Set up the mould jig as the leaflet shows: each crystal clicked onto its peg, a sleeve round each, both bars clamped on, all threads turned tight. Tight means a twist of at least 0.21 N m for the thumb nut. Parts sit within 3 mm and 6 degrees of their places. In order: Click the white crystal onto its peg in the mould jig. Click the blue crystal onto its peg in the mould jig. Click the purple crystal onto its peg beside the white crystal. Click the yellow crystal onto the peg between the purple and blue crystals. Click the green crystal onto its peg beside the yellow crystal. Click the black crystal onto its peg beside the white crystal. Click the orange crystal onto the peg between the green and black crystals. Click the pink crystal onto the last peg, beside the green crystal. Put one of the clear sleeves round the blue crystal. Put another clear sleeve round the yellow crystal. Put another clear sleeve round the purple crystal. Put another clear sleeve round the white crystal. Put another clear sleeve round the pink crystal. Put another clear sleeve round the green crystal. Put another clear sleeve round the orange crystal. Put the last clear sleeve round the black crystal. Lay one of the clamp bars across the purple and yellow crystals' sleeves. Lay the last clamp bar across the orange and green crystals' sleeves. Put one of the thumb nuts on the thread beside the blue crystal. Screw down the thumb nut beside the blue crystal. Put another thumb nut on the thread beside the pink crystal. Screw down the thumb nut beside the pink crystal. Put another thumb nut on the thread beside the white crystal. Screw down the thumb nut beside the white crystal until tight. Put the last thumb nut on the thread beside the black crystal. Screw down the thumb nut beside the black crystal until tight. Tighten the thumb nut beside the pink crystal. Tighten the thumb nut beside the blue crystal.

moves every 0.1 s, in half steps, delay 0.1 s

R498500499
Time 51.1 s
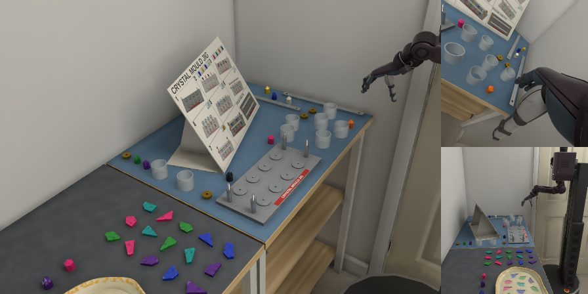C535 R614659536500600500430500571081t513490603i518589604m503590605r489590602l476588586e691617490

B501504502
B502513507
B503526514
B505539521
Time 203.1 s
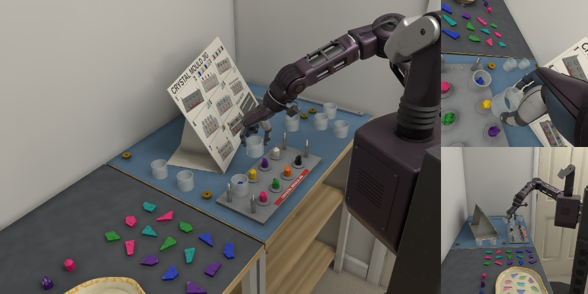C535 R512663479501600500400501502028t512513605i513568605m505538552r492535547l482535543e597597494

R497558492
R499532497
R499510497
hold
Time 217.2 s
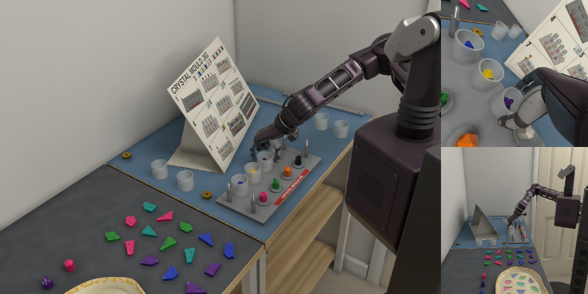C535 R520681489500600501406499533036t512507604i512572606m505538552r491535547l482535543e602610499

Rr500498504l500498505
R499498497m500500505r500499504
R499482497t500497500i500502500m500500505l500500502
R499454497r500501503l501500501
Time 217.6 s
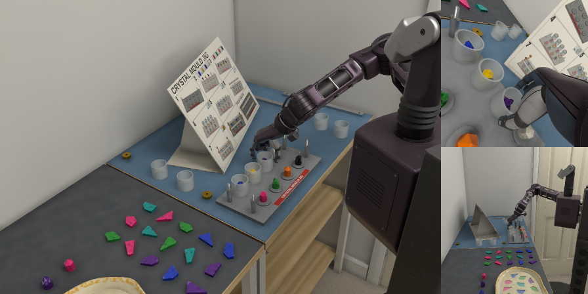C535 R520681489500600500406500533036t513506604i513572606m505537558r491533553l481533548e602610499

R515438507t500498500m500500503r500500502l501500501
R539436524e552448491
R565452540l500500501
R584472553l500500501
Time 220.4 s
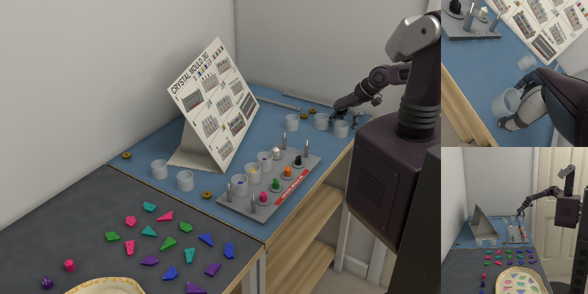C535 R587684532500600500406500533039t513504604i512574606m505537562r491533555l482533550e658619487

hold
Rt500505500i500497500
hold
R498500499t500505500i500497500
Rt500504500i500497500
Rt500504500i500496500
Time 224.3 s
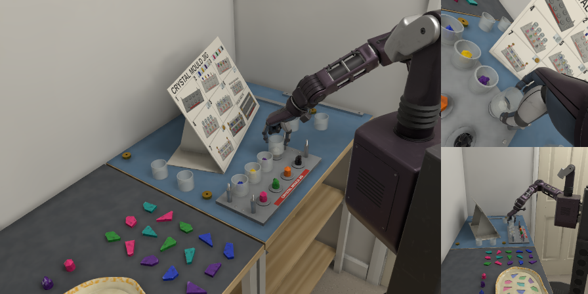C535 R530675502500600500406500533028t513512604i513567605m505538553r492535547l482535543e613602498

hold
R499510497
R501520498t502510499i500491499r500501499
R501524498
R500520500
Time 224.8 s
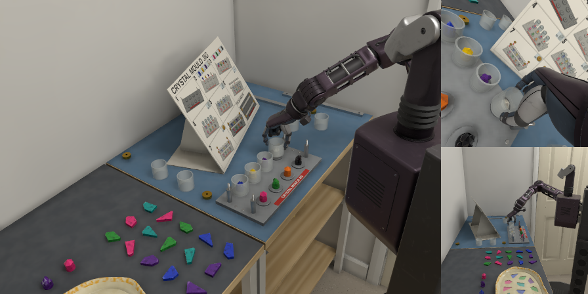C535 R530678502500600500406500533028t513513604i513567605m505538553r492536547l482535543e613604498

R498516499
R499510497
hold
R499500497t499509499
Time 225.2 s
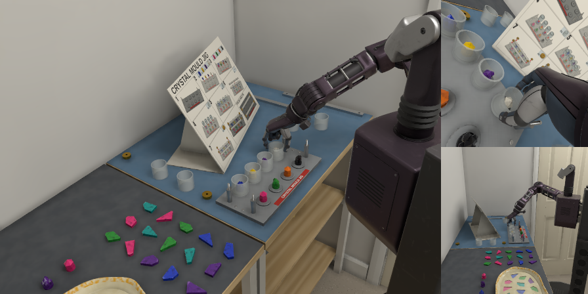C535 R530681502500600500406500533028t514513604i512567605m505538553r492536547l482535543e612607499

hold
hold
Rt500505500i501495500
Rt501500500i500499500
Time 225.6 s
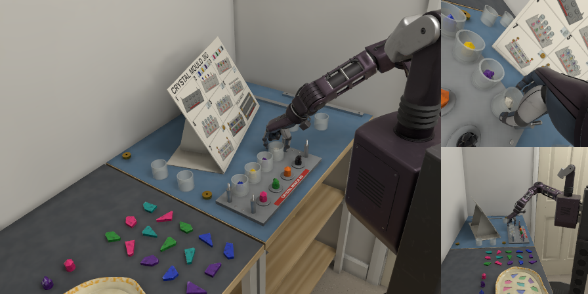C535 R530681502500600500406500533028t513513604i512567605m505538553r492536547l482535543e612607499

Rt501498500i500502500
Rt501496500i500504500
Rt500496500i500504500
hold
Rt499497500m500499504r500499503l501498502
Rm500498506l500499502
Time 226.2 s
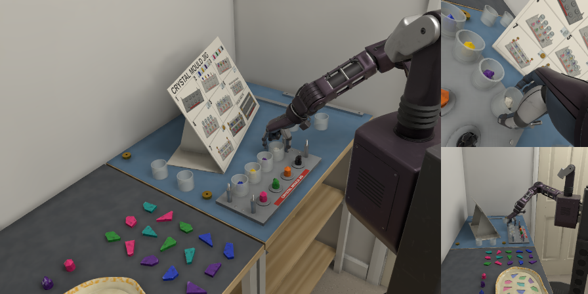C535 R530681502500600500406500533035t514508605i512572605m505538553r492536547l482535543e612607499

Rt499499500m500499507r500498506l500498505
Rm500500505r500499503l500499504
R499482497t499498500i500502500m500500504l500500502
R499454497r500500502l501500501
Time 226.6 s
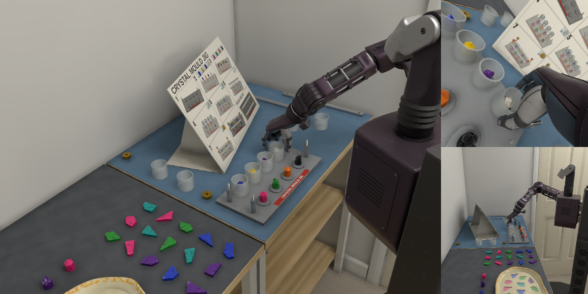C535 R530681502500600500406500533036t513506605i512572605m505536559r492534552l482533547e612607499

R508444517m500500502l501500501
R523456552l501499502
R535474584t500499500r500500502
R542488598l500500501
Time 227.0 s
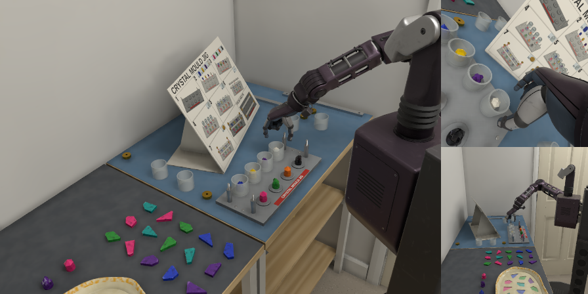C535 R532672507500600500406500533038t513505605i512574605m505536562r492534553l482533549e616601498

R543498600
R542500602500500500500
R541502599
R541504595
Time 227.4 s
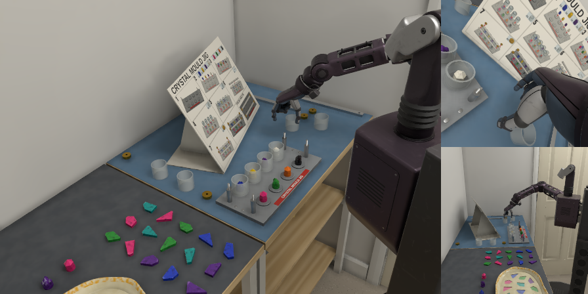C535 R541671528500600499406500533039t513504605i512574605m505536562r492534555l482533550e623607499

R533510578
R525520557
R513520530
hold
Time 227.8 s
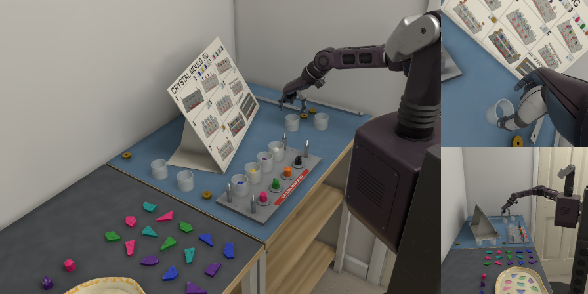C535 R548673545500600499406500533039t513504605i512574605m505536562r492534555l482533550e623616500

R500500500
Re498492499
hold
hold
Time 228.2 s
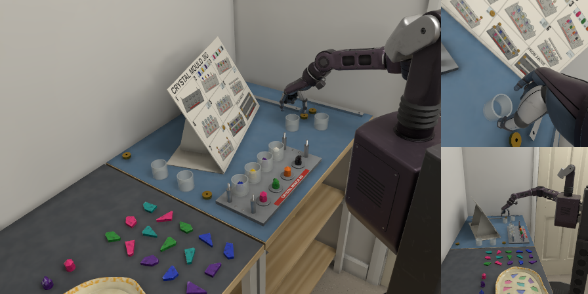C535 R549675547500600499406500533039t513504605i512574605m505536562r492534555l482533550e623617500

hold
R499510497
R499522497
R499532497
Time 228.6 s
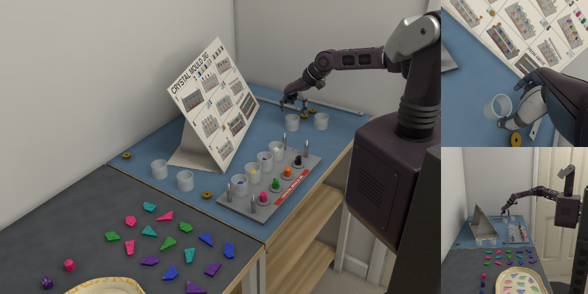C535 R549675547500600500406500533039t513504605i512574605m505536562r492534555l482533550e622617500

R497534497
R497532497
R499522497
R500514496
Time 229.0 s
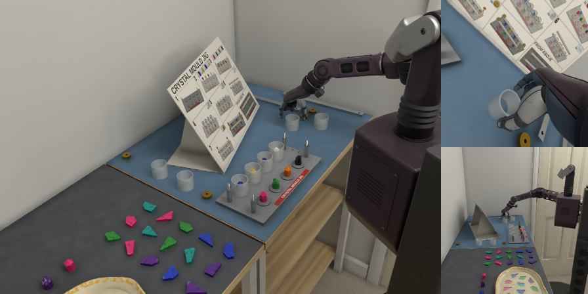C535 R549682547500600500406500533039t513504605i512574605m505536562r492534555l482533550e622621501

hold
hold
Rt500504500i500495500
hold
hold
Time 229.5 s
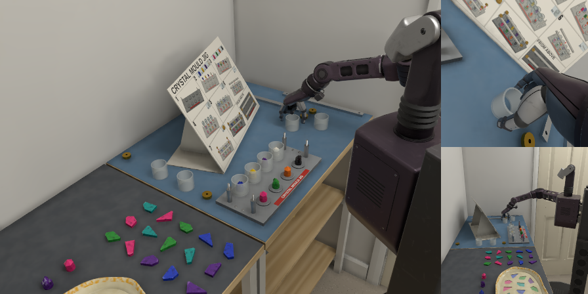C535 R549684546500600500406500533038t513504605i512573605m505536562r492534555l482533550e622622501

Rt500503500i500495500
Rt500503500i500495500
Rt500503500i500495500
Rt500504500i500495500
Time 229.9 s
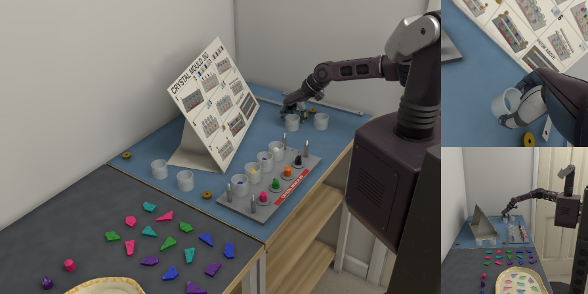C535 R549684546500600500406500533031t513509605i512567605m505536562r492534555l482533550e622622501

Rt500502500i500497500
Rt500507499i501493499m500500498r500500499l500500499
Rt500509499i501491499m500500497r500500497l500500498
Rl501500498
Rt501511499i501490498m500500497l501500498
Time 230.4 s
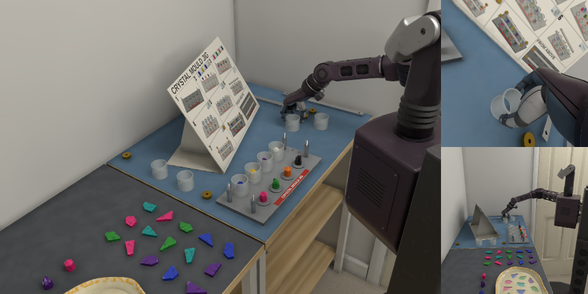C535 R549684546500600500406500533028t512510604i512565605m505537560r492534553l482533549e622622501

Rm500500497r500500498l501501498
Rr500500498l500500498
hold
R499492497t501510499m500500497r499500498l500500498
R498468495502494501500
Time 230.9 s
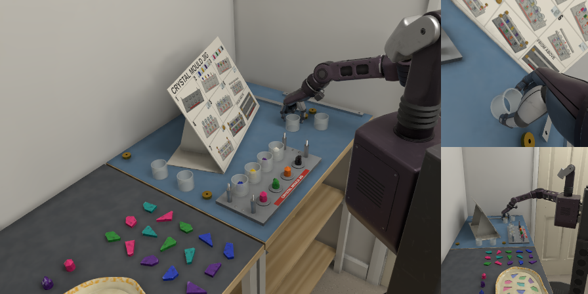C535 R549684546500600500406500533028t513510604i513564605m505537557r492534551l483533546e622622501

R496438489502488501500r500500498l500501498
R490418469500482500500m500501498r500501498e508460497
R484414449500480500500e509450495
R474426427500478500500
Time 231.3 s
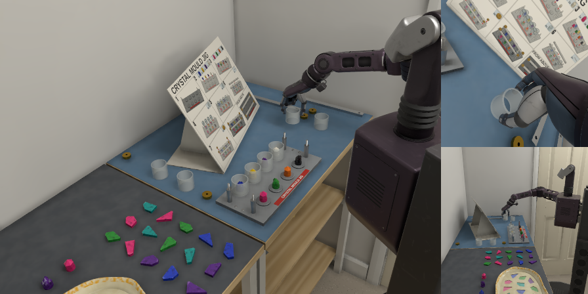C535 R548674544499600500403499526028t513510604i512564605m505537554r492534548l482534544e623617500

R470444412498478499500
R466464401498478499500
R464478396500478500500
R463490393500478500500e491474496
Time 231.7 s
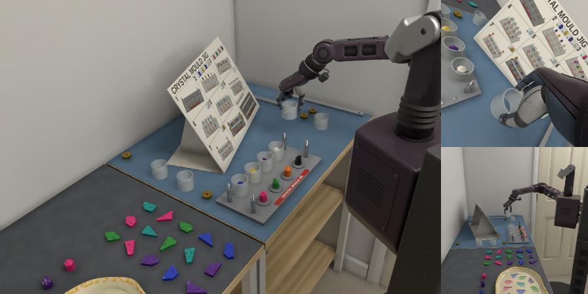C535 R542661527500600500401500511029t513510604i512564605m505538553r492535548l482534544e625609499

R462496391498478499500e482474496
R461498392498478499500e475478497
R463500393500478500500e470482498
R464500394500478500500e466482498
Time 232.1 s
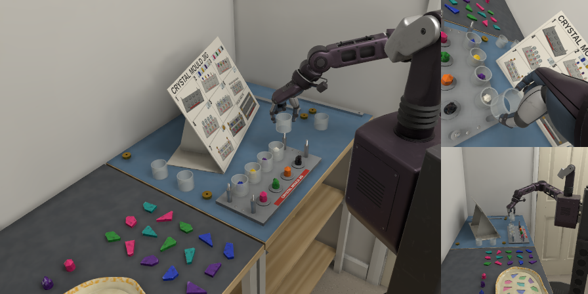C535 R534660505500600500400500495029t513510604i512564605m505538553r492535548l482534544e622604498

R463500393497476501500e458480496
R463498393497476501500e452478494
R463498393500478500500e447478491
R462498391500478500500e437482489
